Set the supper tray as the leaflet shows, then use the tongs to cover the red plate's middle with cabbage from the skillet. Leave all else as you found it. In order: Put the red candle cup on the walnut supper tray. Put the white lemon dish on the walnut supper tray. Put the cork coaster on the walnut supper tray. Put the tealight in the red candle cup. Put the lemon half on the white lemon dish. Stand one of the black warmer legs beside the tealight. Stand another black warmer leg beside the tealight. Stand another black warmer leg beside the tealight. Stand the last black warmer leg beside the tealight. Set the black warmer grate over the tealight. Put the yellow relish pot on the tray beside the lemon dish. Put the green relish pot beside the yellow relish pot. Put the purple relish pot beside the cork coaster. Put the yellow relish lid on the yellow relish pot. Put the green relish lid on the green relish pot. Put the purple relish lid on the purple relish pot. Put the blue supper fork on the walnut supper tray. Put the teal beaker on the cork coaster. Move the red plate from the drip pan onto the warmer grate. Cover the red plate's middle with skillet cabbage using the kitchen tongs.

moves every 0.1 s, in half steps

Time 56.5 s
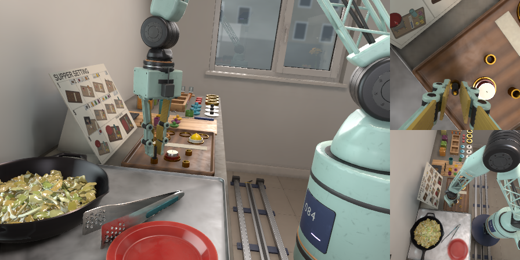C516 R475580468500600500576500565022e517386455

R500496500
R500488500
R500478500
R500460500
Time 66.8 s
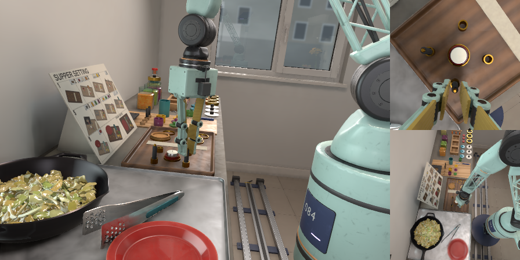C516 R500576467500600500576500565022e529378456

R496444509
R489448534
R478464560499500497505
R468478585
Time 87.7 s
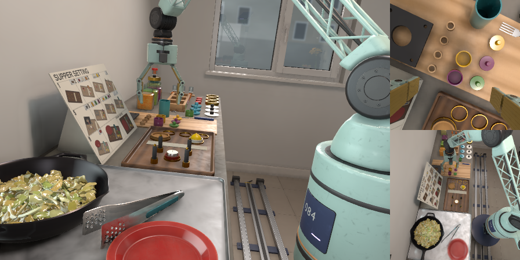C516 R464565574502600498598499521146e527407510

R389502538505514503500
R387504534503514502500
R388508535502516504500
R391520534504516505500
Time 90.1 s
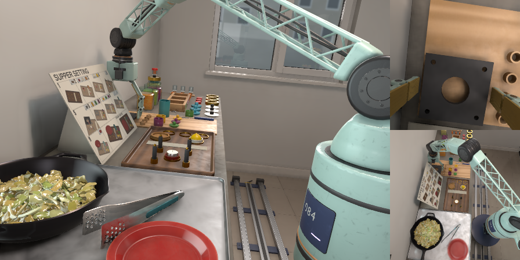C516 R422588588500600500600500494142e500447520

hold
hold
hold
R500498500
R500488500500500500490
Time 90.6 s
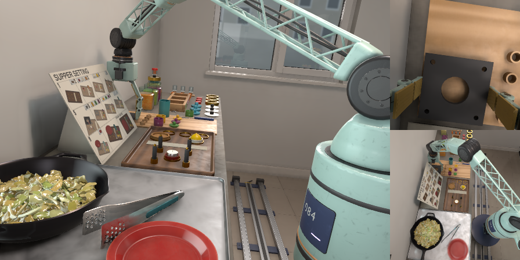C516 R422588588500600499600500494131e500447520

R500474500
R500446500
R500420500
R500398500500500500500
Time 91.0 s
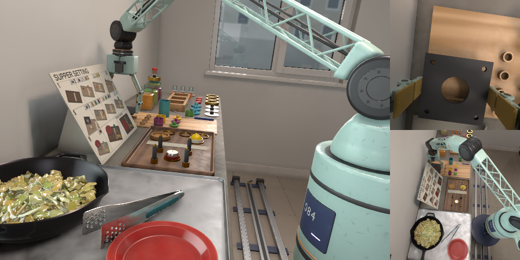C516 R422578588500600500600500494131e502442519

R500390500
R503386499
R507384497
R522388493
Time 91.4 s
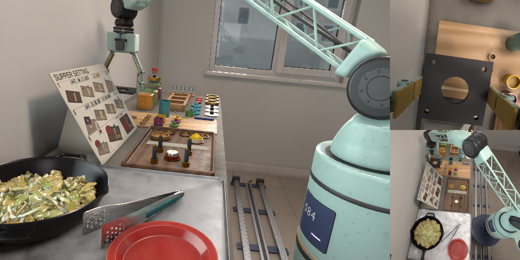C516 R422554588500600500600500494131e507431515

R542398485
R568422476
R589444467
R598472456
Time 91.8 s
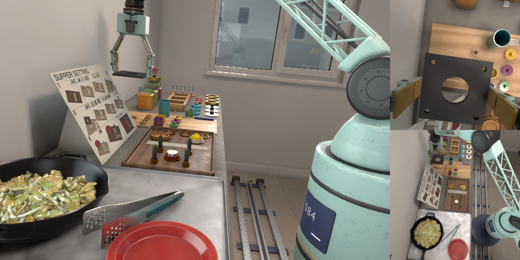C516 R436537584499600501600501494131e518412508

R600488447
R592496434
R583496421
R570496410
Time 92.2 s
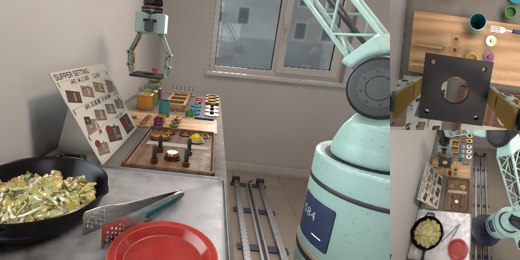C516 R455536570498600501600502493131e532394498

R560498403
R552498397
R547498394
R541498392
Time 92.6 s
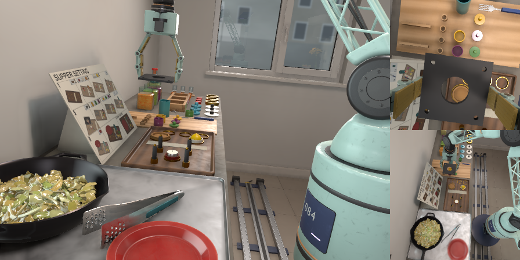C516 R467536549499600502600501493131e540382485

R536498391
R533498389
R533498389
R530498390
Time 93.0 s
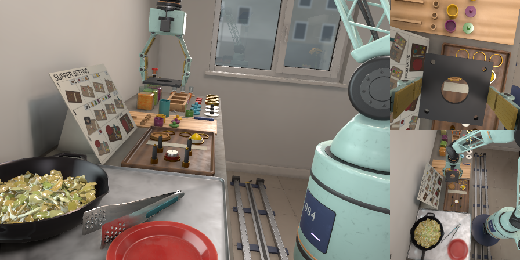C516 R475536526499600502600501493131e547373471

R531498388
R531498388
R532500391
R532510391
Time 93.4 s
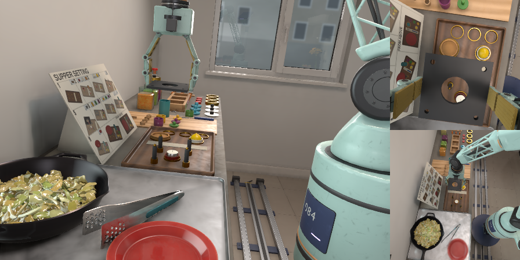C516 R482536502499600502600501493131e553367458

R528526396
R525552411
R521576427
R512598455
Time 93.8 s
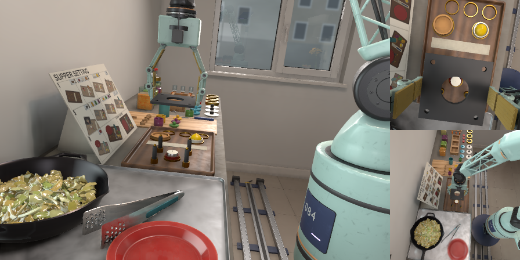C516 R488546483500600502600500493131e551366452

R505606475
R501600491
R501584498
R502558501
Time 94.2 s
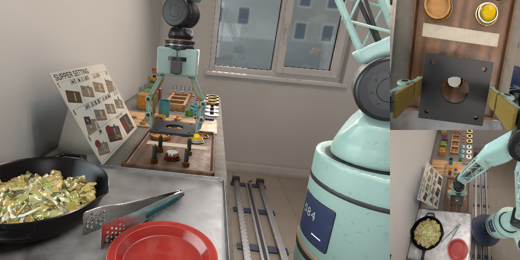C516 R489567480501600500600499493131e535376459

R500534500
R501512498
hold
R500498500
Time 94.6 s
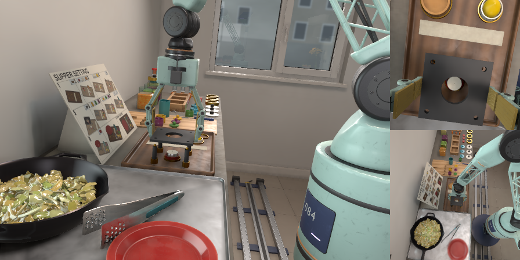C516 R489572480500600500600500493131e531379461

hold
R500500500
R498508499
R498516499
R498520499
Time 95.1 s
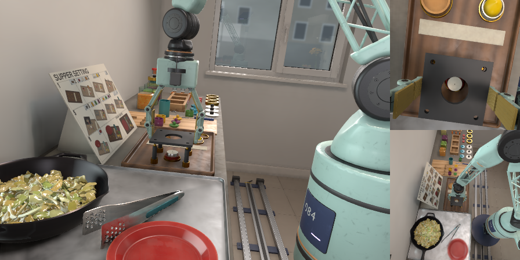C516 R489574480500600500600500493131e529380461

R500518500
R500510500
hold
hold
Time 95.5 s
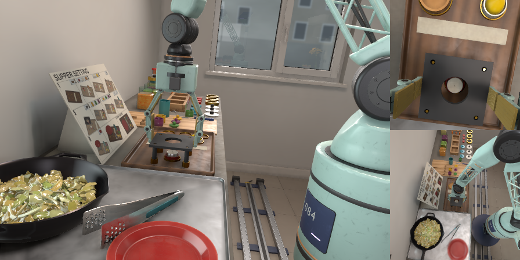C516 R488576480500600500600500493131e527382462

hold
R500500500500500500511
hold
hold
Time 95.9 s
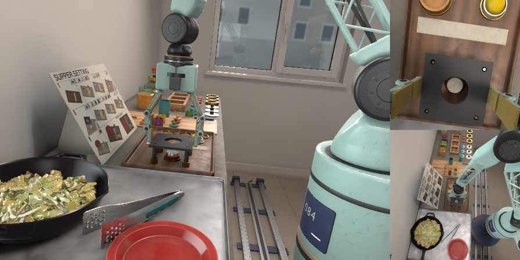C516 R488576480500600500600500494141e527382462

hold
R500498500
R500490500
R500478500
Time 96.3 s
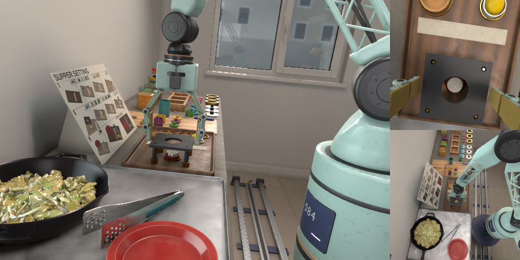C516 R489575480500600500600500494142e527381462

R498460511
R493448527
R489454558
R482468585500500500460
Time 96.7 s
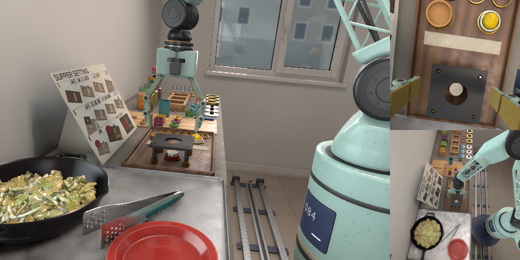C516 R487565488500600500600500494142e535377462

R480484603500500500460
R481492608500500500460
R480498610
R478500609503500499460
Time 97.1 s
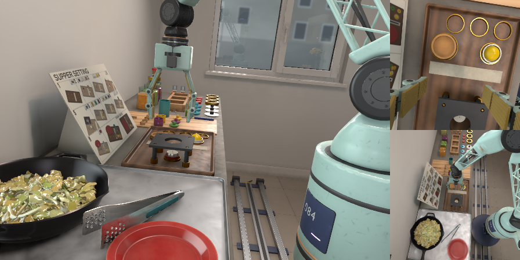C516 R482564511500600497600500494110e536380474

R479502607504500501460
R478504609504500501460
R481502608504500501460
R478502609504500501466
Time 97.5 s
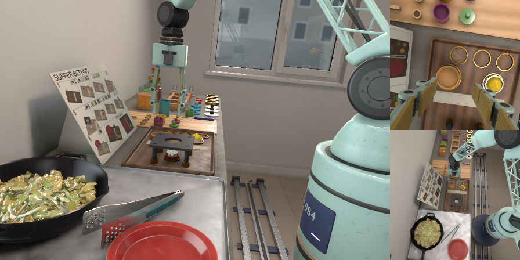C516 R478564534501600497600499494070e535386487

R479502607
R479502607
R478502609
R478504609
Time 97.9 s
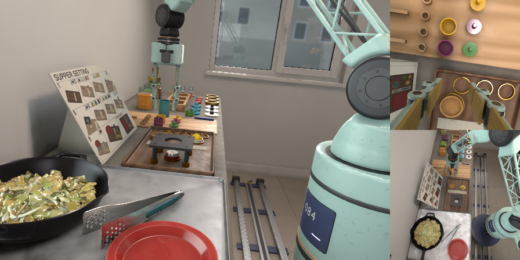C516 R473564556501600497600499494058e533394499

R478506609
R479508607
R480516606
R479526600
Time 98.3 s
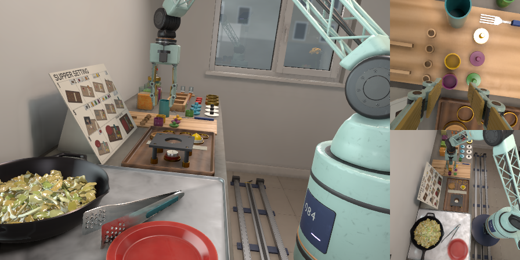C516 R469566579501600497600499494058e530405512

R484542579
R488552553
R496546527
R498532511506500502500
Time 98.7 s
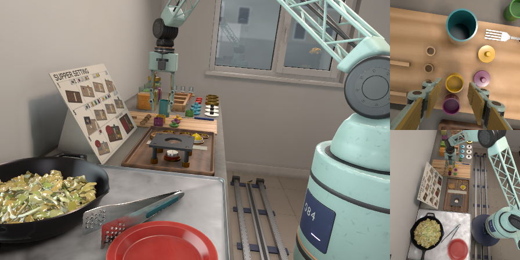C516 R467575589501600498600499494058e527416521

R499514502
R498506499
hold
hold
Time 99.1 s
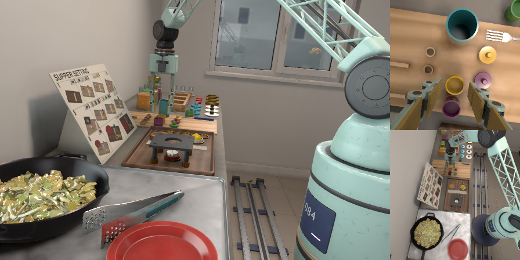C516 R467576589500600500600500494058e527416521

R498506499
R500512500
R500524500
R500530500
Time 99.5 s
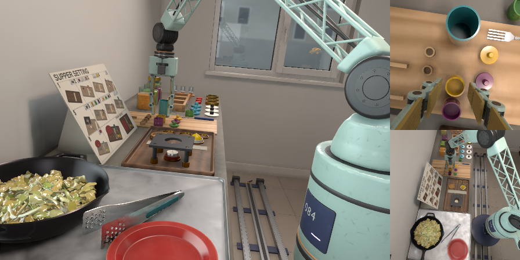C516 R467579589500600500600500494058e526417521

R500526500
R500518500
hold
hold
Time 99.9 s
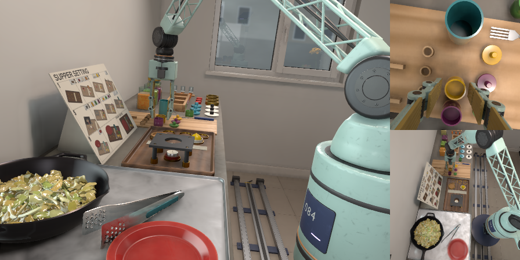C516 R467583589500600500600500494058e525420523

hold
R500500500500500500480
hold
hold
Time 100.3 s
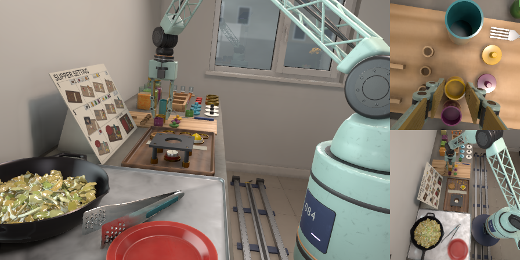C516 R467583589500600500600500494043e525420523

hold
hold
hold
R500494500500500500494
R501484498
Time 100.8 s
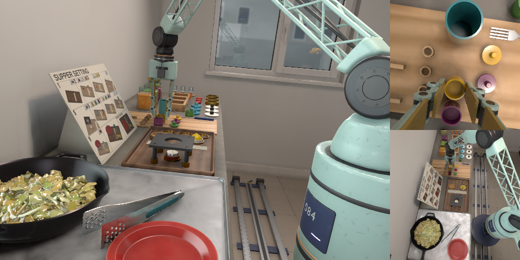C516 R467582589500600500600500494043e525420522

R506468495
R514452487
R532446471
R553450452
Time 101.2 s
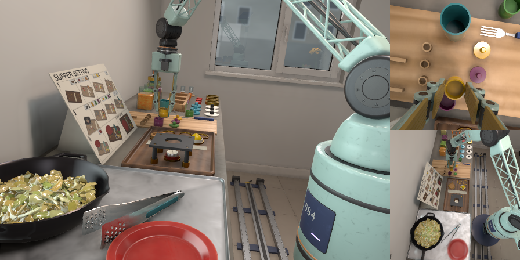C516 R472572584500600501600501494043e529412518

R570464437
R578480430
R579492428
R579498428
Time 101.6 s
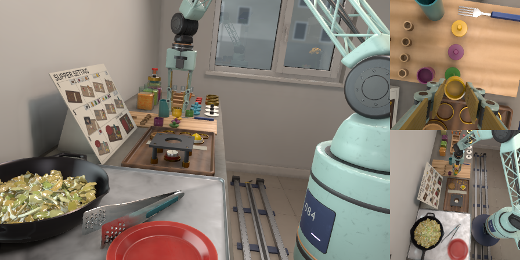C516 R488569570498600501600502494043e539397509

R579500428
R579502428
R579506428
R578514430
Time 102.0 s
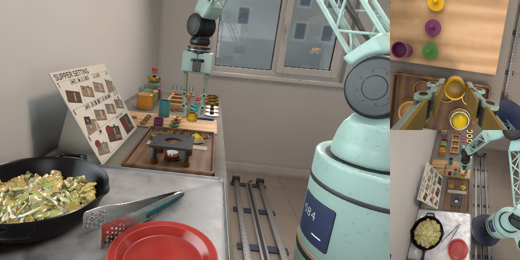C516 R505569555499600501600501494043e547388502

R569526438
R552538453
R532540471
R515532486
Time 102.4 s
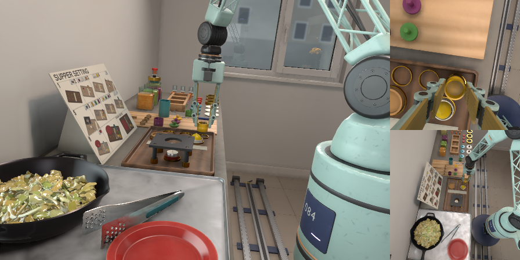C516 R515577546500600500600500494043e549387502

R505520496
hold
hold
hold
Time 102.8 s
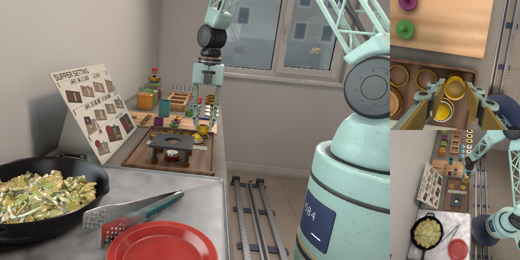C516 R515578546500600500600500494043e548389504

hold
R499508497
R499516497
R498520499
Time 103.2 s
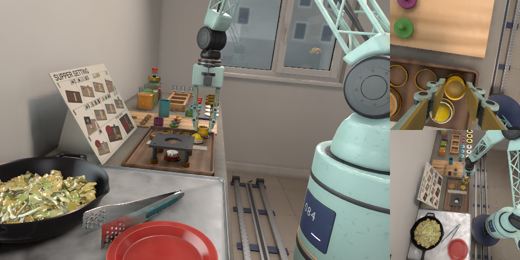C516 R515581545500600500600500494043e547390505

R498516499
R500510500
R500504500500500500510
R500500500500500500509
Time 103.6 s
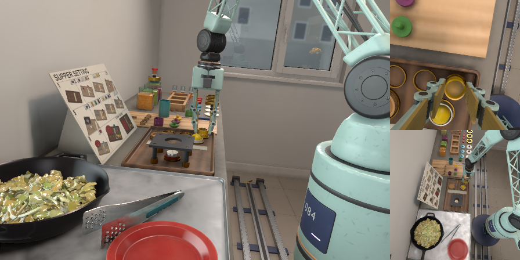C516 R515582545500600500600500494043e546391506

hold
hold
hold
R500490500
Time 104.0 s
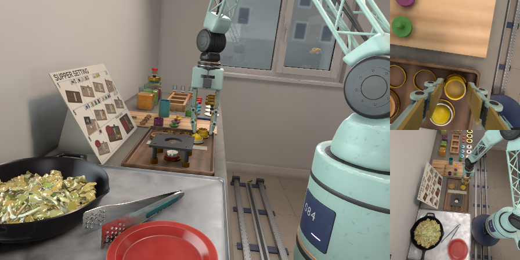C516 R515582545500600500600500494052e546391506

R501478503
R498464511
R496458524
R492462550
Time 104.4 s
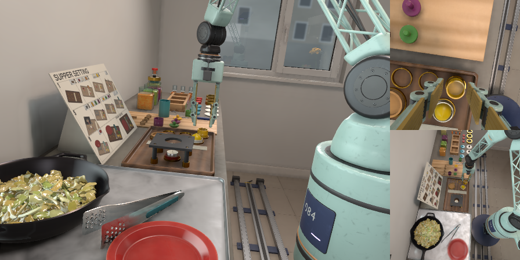C516 R514575549500600500600500494052e549388503

R489474580500500500506
R484488601
R482496607
R483500610
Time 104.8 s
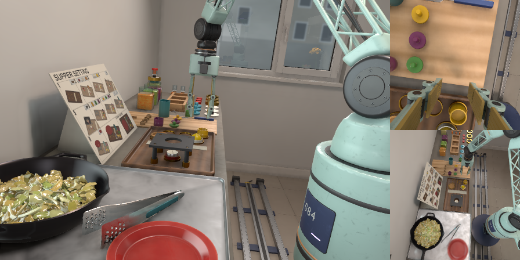C516 R511572570500600499600500494058e551392511

R483500610
R483502610
R481504608
R483502610
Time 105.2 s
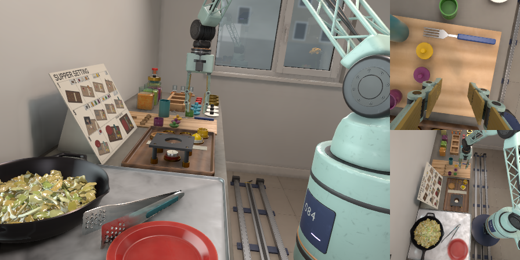C516 R507572593501600498600499494058e550402522

R483502610
R481502608
R483504610
R483506610
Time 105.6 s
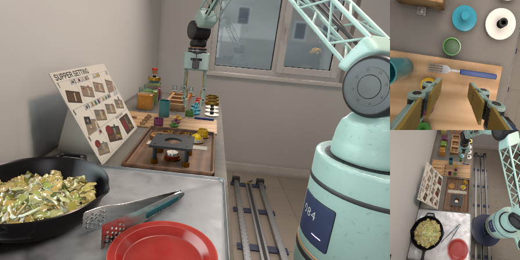C516 R503572616501600498600499494058e549414534

R480512606
R484520591
R488524574
R493526546
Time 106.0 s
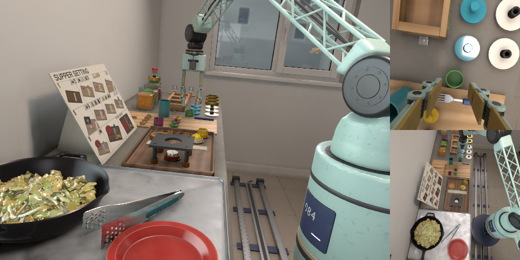C516 R500576634501600498600499494058e547429545

R495524521
R498514506
hold
hold
